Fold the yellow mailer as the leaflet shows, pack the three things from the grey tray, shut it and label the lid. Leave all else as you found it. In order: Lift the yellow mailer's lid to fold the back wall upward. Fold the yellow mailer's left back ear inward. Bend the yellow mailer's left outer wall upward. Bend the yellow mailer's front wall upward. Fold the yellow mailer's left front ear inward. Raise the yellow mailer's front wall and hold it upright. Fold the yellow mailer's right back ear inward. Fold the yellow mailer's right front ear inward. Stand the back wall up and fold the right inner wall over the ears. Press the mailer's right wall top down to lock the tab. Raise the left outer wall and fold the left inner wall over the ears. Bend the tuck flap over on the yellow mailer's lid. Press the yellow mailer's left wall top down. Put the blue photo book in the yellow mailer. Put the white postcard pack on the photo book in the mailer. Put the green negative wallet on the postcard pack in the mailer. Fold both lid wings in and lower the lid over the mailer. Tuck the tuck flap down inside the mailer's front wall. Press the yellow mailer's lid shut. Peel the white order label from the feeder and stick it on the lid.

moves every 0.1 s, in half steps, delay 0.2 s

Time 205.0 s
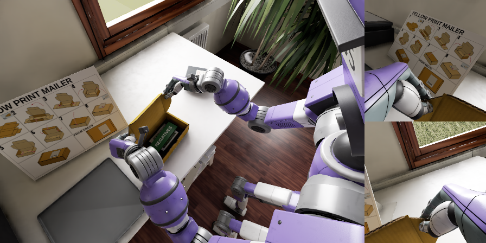C559 R490645368432569475473508596000t515543624i521555625m503557626r488560621e591654344 L458645319497569572599492513000t515463624i522451625m504450624r487450622e521652236

R506512470505532515500e519514472 L530512506511468512500e534518495
R504512469505530515500e512512471 L531512510511468512500e531514502
R503514467505530515500e508510472 L533514512513468512500e530512506
R501514467505530513500e501508473 L533514512512470510500e527510511
R501512467505528513500e495506476 L531512512512472510500r500501500e522508516
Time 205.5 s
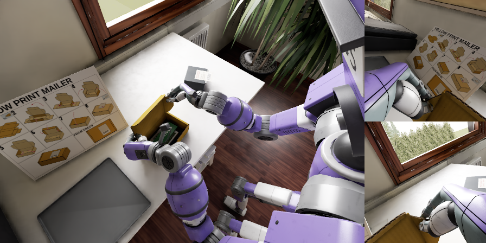C559 R493645362419559502502500600000t515544624i521556626m503555625r488559620e595658336 L464646319466559573591500542000t516462624i522449626m504451624r488453621e529656235

R498510478502518510500t503520491i499485495m501492497e495504485 L521510512507482507500e513504512
Le506502507
hold
hold
R507514486503498504500e520502508 L517516503503504504500e502502479
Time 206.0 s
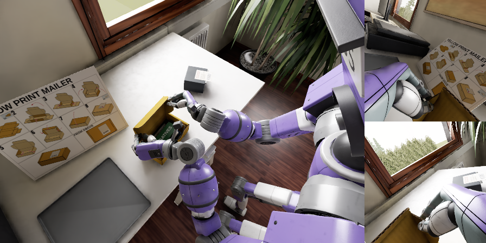C559 R494646359416552516518498598000t517543624i521557627m504554625r488559620e595659333 L467646319452553570583502555000t517462624i522447626m504450624r488454621e532657237

R520522478506498509500e542506506 L532524496506506509500e514506458
R527528474506498511500t501520490i499484493e552508495 L539530492507506513500e525508452
R525530474506498511500e551508490 L536532495507506513500
R520532478508498511500 L530534496506508511500
R516534480508496509500 L526534497506508509500
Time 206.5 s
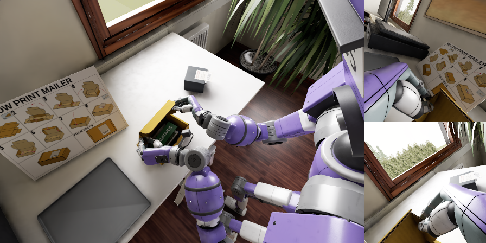C559 R499649356412544519519494598000t516543624i522557626m504555625r488559620e604660333 L473649316448544573583507555000t517461624i522447626m504450625r488453621e536659227

R514534481506494509500 L526536499506506507500t500478491i497520491m500505497
R515536483506494509500 L524538499506506507500
R511538485506494509500 L518540498504508509500
R510542488506494509500 L516542497504508509500
R509542492508492509500 L514544497506508509500
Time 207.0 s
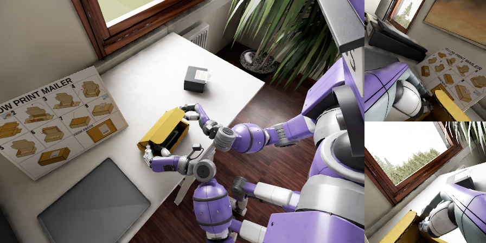C559 R505655352408533521518489598000t517542624i522557626m504555625r488559620e615660331 L478655313446532578584512553000t516461624i520446627m504449625r488453621e542659218

R509540492508492509500 L512544498506508509500
R503530495503494505500t500522491i498486495 L506532501
hold
R496510499
hold
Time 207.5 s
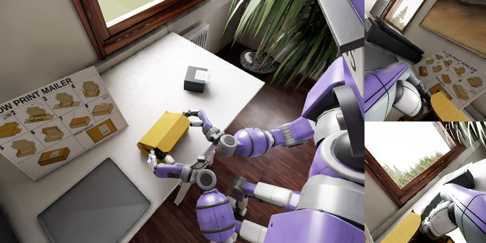C559 R507661351405524519516485598000t517541624i522556626m504554625r488559620e621660332 L480661311447524581585515551000t516462624i520447626m504449625r488454621e545659214

Rt500517493i498489496m501495497
Rt500506498i499496499m500498499
Rt500499500i501500500m500501500r500501500
Rt500498500i501501500r500502500 Lt500478491i499520492r500501500
Rt500498500i500501500m500502500r500503500 L499510506498504498500
Rt500498500i500502500m500502500r500503500
Rt499494500i500504499m500505500r500506500
Rt499489500i499510499m500511500r500512501
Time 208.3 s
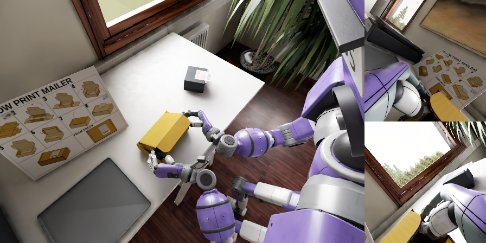C559 R507661350405525518515486598004t517539624i522560627m504557626r488561620e621660332 L480661311447524581585515551000t515462624i520447626m504449624r488455621e545659214

Rt499484500i499515498m500516499r500516501
Rt499482500i499518499m500515500r500517501
Rt499482500i499515500m500516500r500518500 L500510502
Rt499482499i500514500m500516500r500517500
Rt500482500i500514500m500517500r500517500
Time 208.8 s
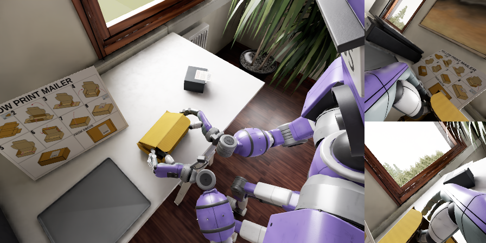C559 R506662350405525518514486598042t515520625i521579625m504575625r488582622e621660332 L480661312447524582585515550000t515463625i520448626m504450624r488455621e545659214

Rt500482500i500516500m500517500r500513500
Rt500482499i500513500m500517500r500508500
Rm500512500r500506500
Ri500505499
hold
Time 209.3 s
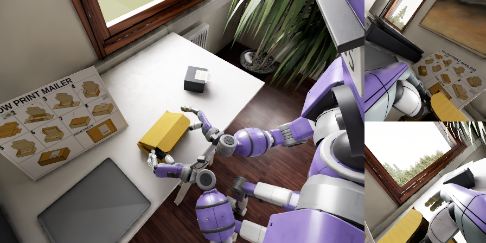C559 R506662350405525518514486598096t515491624i521603625m504602626r488604622e621660332 L480661312447524582585515550000t515463625i520448626m504450624r488455621e545659214

hold
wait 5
R502500502500498498500
R517496503495494487500e519490523
R532490506493488475500
R537488511492480471500
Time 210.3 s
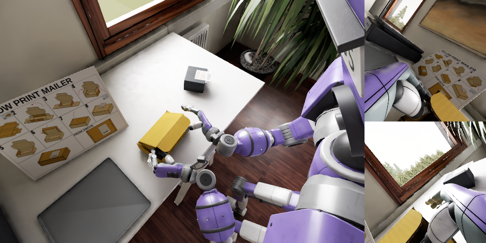C559 R508662351406529516512486598096t515488623i521605625m504606626r488607622e622659334 L480661312447524582585515550000t515463625i520448626m504450624r488455621e545659214

R533488520490476471500
R523490534491474475500
R515492544491470477500
R512492547492466479500
R509490543494466481500e519414604 Lt499477490m501503498r500501500
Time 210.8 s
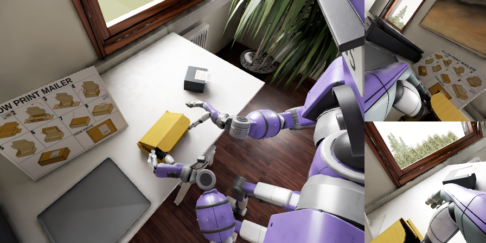C559 R516660356414551493488494599096t515488623i521605625m504606626r488607622e632648353 L480661312447524582585515550000t515463625i520448626m504450624r488455621e545659214

R499482533496468482500e503416593
R486476521498468482500
R478470511501466484500
R472466504503464483500
R472464502503466483500
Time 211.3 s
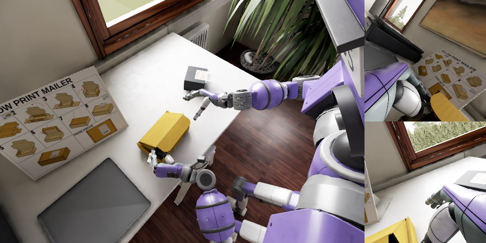C559 R515655363430564468458500591096t515488623i521605625m504606626r488607622e631628375 L480661312447524582585515550000t515463624i520448626m504450624r488456621e545659214

R469464500503466485500
R469464496505464485500
R467466486509466486500
R461470461516472491500
R459480437524480495500e423518495
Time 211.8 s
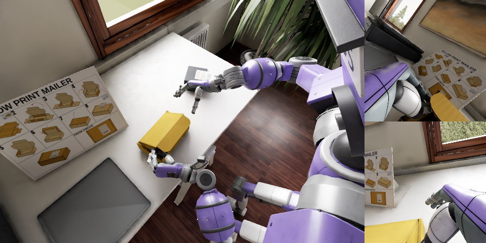C559 R507646361452574453433504574096t515488623i521605624m504606626r488607622e620618384 L480661312447524582585515551000t515463624i520448626m505450624r488456621e545659214

R457488421528486498500e418530486
R459494419531490502500e416536476
R461500418531494504500e416540468 L500510502
R466508432527496505500
R477522456520496508500
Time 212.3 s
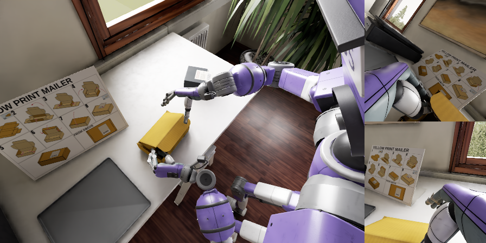C559 R497643343459585467424487564096t515488623i521605624m504606626r488607622e599625380 L480661312447524582585515550000t515463624i520448626m505450624r488456621e545659214

R489532488512498510500
R498524500506500507500
R498510500503500504500
hold
hold
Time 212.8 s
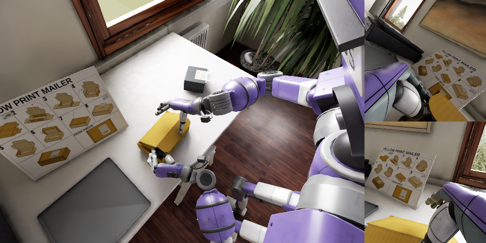C559 R493648337454586476424476560096t515488623i521605624m504606626r488607622e596631375 L480661312447524582585515550000t515463624i520448626m505450624r488456621e545659214

hold
R500500502
L500500500500500500500
hold
Lm500502499
Rt500501500
Lt500478491i499516493
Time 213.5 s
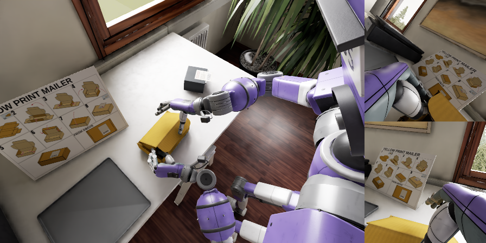C559 R493648338454586476424476560096t515487623i521605624m504606626r488607622e596631375 L480661312447523581585515551000t515463625i520449626m505450624r488456621e545659214

Lt500490497i500507498m500501500
Lt499500500i498499500m500499500
Lt498500500i497498501r500499500
Lt499501499i499497500m500497500r500498500
Rt500502500 Lt499501499i499497500m500497500r500497500
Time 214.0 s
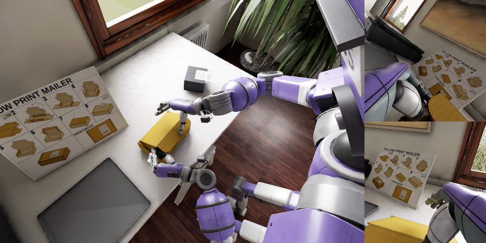C559 R494648338454586476424476560096t515487622i521605624m504606626r488607622e596631375 L480661312447524581585515551002t515466625i521448626m504450623r488456621e545659214

Lt499503499i499496500m500495500r500495500
Rt500503501 Lt500508500i500487500m500489501r500488501
Rt500504501 Lt500512500i500486499m500486501r499476502
Rt500505501 Lt501515500i501484499m500482501r499475501
Rt499504501 Lt500516500i501483500m500481501r500477500
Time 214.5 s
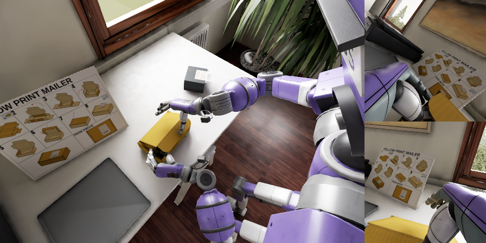C559 R494648338454586476424476560096t516488623i521605624m504606626r488607622e596631375 L480661312447524582585515550022t515474624i520436626m504438624r488441622e545659214

Lt500517500i501482500m500482501r501486500
Rt499502500 Lt500518500i500482500m500482500r500482500
Lt500518500i500483500m500482500r500482500
Lt500517499i500484500m500482500r500480499
Lt500511498i500489499m500485500r500485499
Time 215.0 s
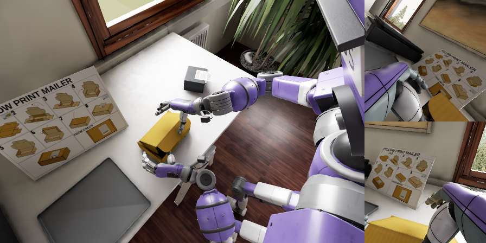C559 R494648338454586476424476560096t516491623i521605624m504606626r488607622e596631375 L480661312447524582585515550078t515501625i521408626m504409625r487408622e545659214

Li500493499
Li500497499
hold
Rt498502501
hold
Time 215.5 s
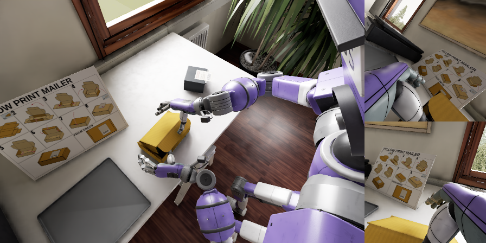C559 R494648338454586476424476560096t516491623i521605624m504606626r488607622e596631375 L480661312447524582585515550096t515512623i521394624m504394625r487393621e545659214

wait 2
Rt498501500
hold
L504500491490504492500
R500502500 L512498479478512482500
L512494471475518479500
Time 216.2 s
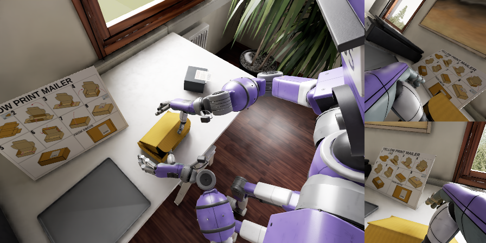C559 R493648338454586476424476560096t515491623i521605624m504606626r488607622e596631375 L480661311449527581586514549096t515512623i521394624m504394625r487393621e545659213

L504492471478520480500
L486492470480524484500
L471492469483528485500e421442434
L463492471485530485500
L462492473487530484500
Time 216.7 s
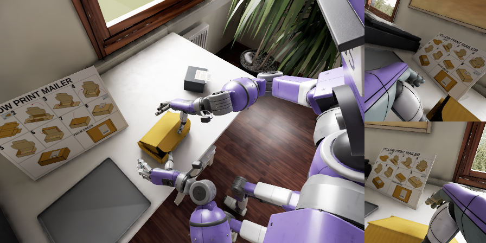C559 R494648337454586476424476560096t515492623i521605624m504606626r488607622e596631375 L480660303472550582596507529096t515512623i521394624m504394625r487393621e533650198

Rt499501500 L464490483488530482500
L465488491488530482500
L468484503490530480500
L469482510491530477500
L471482516493528477500
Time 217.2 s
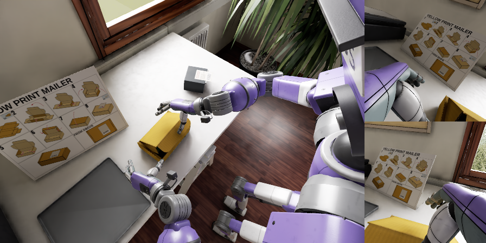C559 R494648337454586476424476560096t515492623i521605624m504606626r488607622e596631375 L472658299502561579600494502096t515512623i521395624m504394625r487393621e513630189

L471482518493528477500
L472482522491528475500
L473480528491526475500
L480484541491524475500
L485486556488522474500
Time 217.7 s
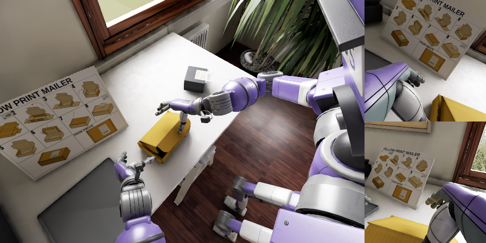C559 R494648337454586476424476560096t515492623i521605624m504606626r488607622e596631375 L465653304534562570594472479096t515512623i521395624m504394625r487393621e499618195

L491490567486520472500
Rt500501500 L495492575484518473500
L502498579485516477500
L509506584485514478500
L524520579491510486500e490496590
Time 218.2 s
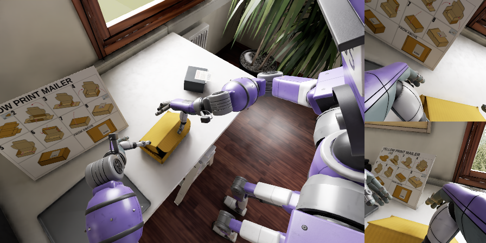C559 R494648337454586477424476560096t516492623i521605624m504606626r488607622e596631375 L464650321561558554579448468096t515512623i521395624m504394625r487393621e490618220

L537532570
L544534554501500504500
L546532546504498507500
L544526536506498509500
L543522530506498511500
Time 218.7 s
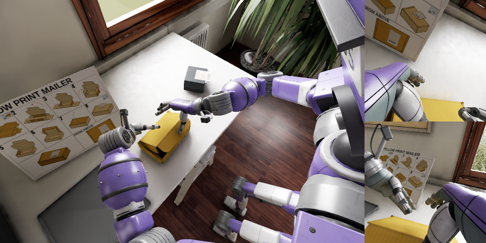C559 R494648338454586476424476560096t516491623i521605624m504606626r488607622e596631375 L473657338566557549575444466096t515512623i521395624m504394625r487393621e490620236

L530512518506500509500
L514506507
hold
hold
hold
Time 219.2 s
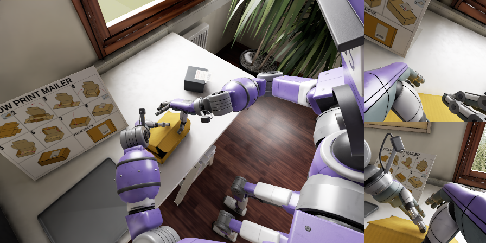C559 R494648338454586476424476560096t516492623i521605624m504606626r488607622e596631375 L480660343562559552578449464096t515512623i521395624m504394625r487393621e492624236

hold
hold
L498500498
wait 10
R497504507508504511500t499502501 L508498500500502498500
R494506511514508520500 L515498501499504496500
R492504512519508523500 L512498500497504496500
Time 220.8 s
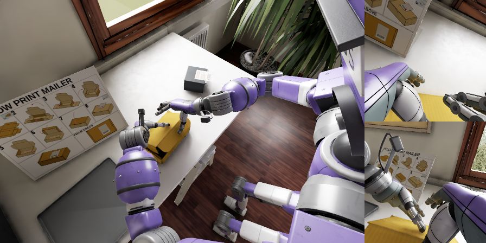C559 R493648338454586477424475560096t516491623i521605624m504606626r488607622e596632375 L480660342562559552578449464096t515512623i521395624m504394625r487393621e492624236

R488502511519504523500t498503500 L506500499
R484504511516502519500 L504502497
R482508512513500516500 L505502497r500502501
R486506511510500510500t498505501
L506504499r499505502
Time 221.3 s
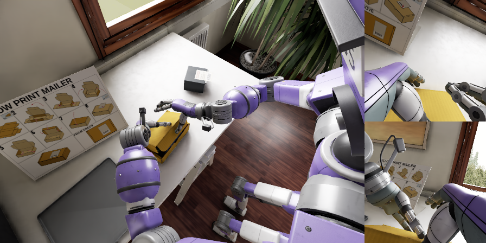C559 R491649340439578490433454558096t516487622i521605624m504606626r488607622e600636372 L482660342564558550576447463096t517511623i521395624m504394625r488390620e492623236

R495500505503502504500t497505501 Lt496502499r499506502
Rt497506501 Lt495502499r499507502
Rt497506501 Lr499508502
Rt497506501
Lt494502498r499509503
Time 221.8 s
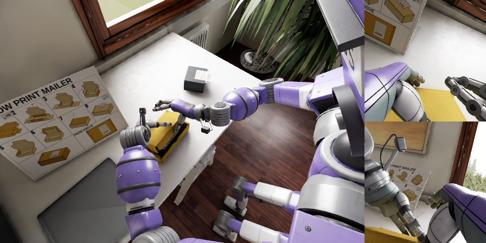C559 R490649341436577493434451557096t516487622i521605624m504606626r488607622e600637371 L482659342564558550576447463096t518511623i521395624m504394625r488389620e492623236

hold
Lt493501499r498510503
Rt497505501 Lt494499500r498511503
Lt492497500
Rt496506501 Lt493497500r499512503
R497502505 L505506497500500500500t493496500
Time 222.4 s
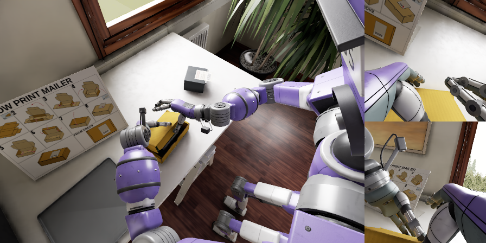C559 R489649341436577493434451557096t515487622i521605624m504606626r488607622e600637371 L482659342564558550577447463096t517512623i521395624m504394625r488390621e492623236

R500508502503500504500 L507508494503500505500t493495501r499513503
R504516499505498505500 L509510494508498511500
R506518499505498505500e512504500 L509510494509498513500r499513503
R504520499 L509510494509498514500t494496500r499513503
R504524499503500504500t497505501 L511514494512498520500r499513503
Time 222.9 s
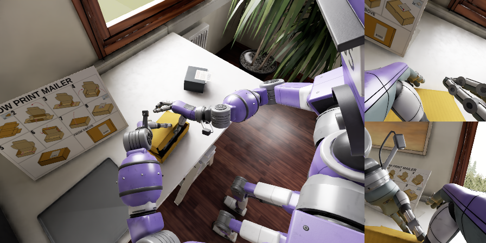C559 R490652340435576493434449555096t515488622i521605624m504606626r488607622e602638371 L482660342560559553580454461096t515510623i521395624m504394625r487392621e493625233

R504528499 L514514491515500522500
R504524499 L514514491515500522500
R504516499 L511514494512500518500t496498500e513514475
R502508502 L509510496508500511500e507508484
R502502502t498506501 L506508499503500505500t496498500
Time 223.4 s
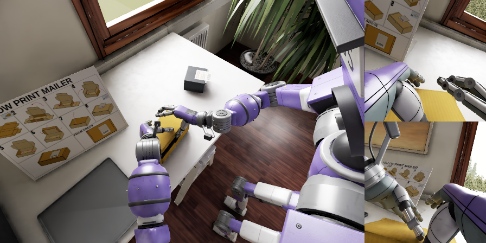C559 R492657339434575493435448554096t514487622i521605624m504606626r488607622e604640369 L484662341549562561587474457096t514509623i521395624m504394625r486395622e496629226

R510494500 L504510499503500505500r501509502
R520490496 L504512501506500509500t496497500
R523488493t499505501 L502512502506500511500r501507501
R526486499t500504501 L502514502507500513500r501506501
R533472524t502498501e532468528 L504516499512500520500r501503501
